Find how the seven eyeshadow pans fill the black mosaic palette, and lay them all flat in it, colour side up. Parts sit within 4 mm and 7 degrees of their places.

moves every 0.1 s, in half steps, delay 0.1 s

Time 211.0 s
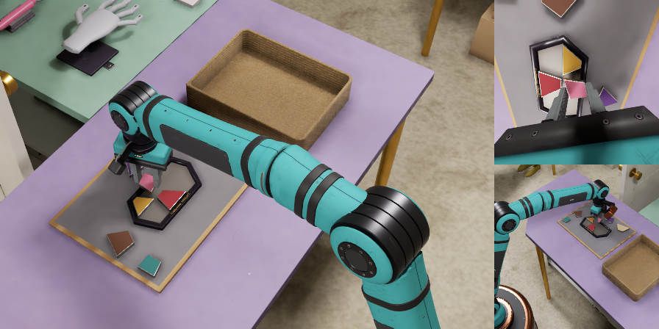C552 R454813486500600500406500534034

R525502515500530500500
R513500506500514500500
R507498503
hold
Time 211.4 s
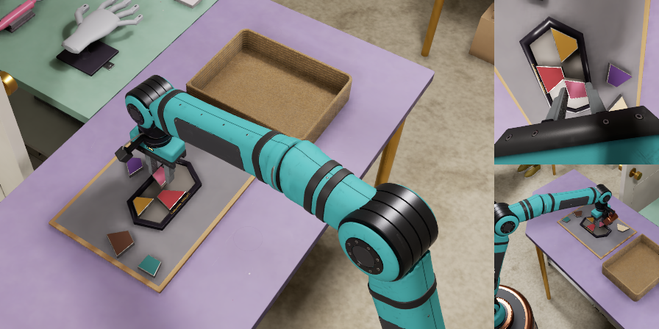C552 R460813490500600500417500555034

hold
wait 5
R502500499
R502502499
R502506499
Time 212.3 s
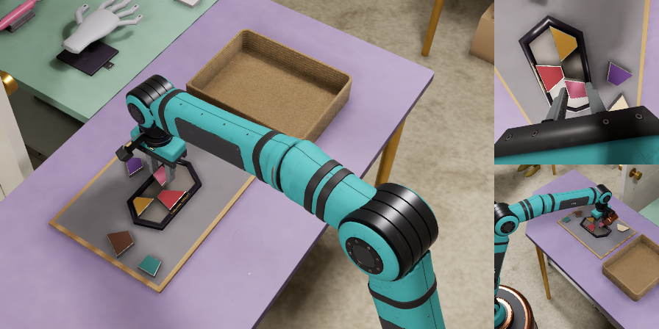C552 R460814491500600500417500556034

R503508501
R503510501
R502508499
R502510499
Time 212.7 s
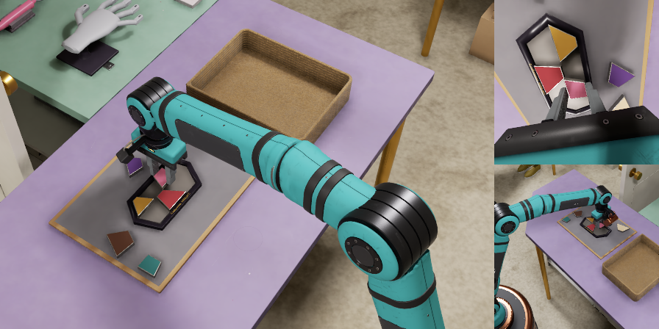C552 R460815491500600500417500556034

R500508500
hold
R500502500
R500498500
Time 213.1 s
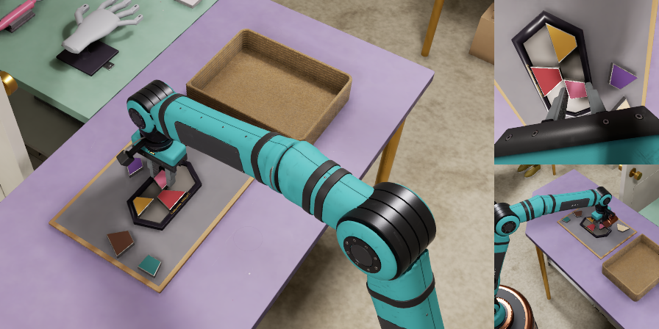C552 R460817491500600500417500556034

hold
hold
hold
hold
R502498499500500500515
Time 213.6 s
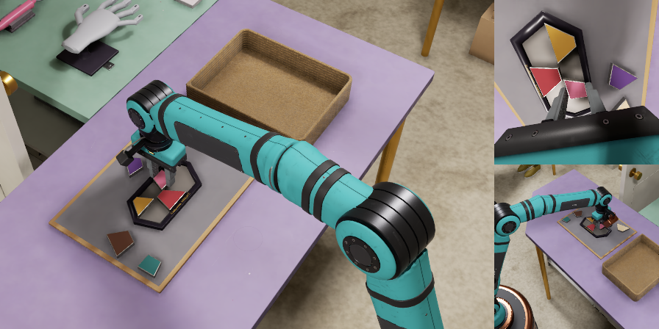C552 R460817491500600500417500556034

hold
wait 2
R502492499
R502482499
R501474494500496500500
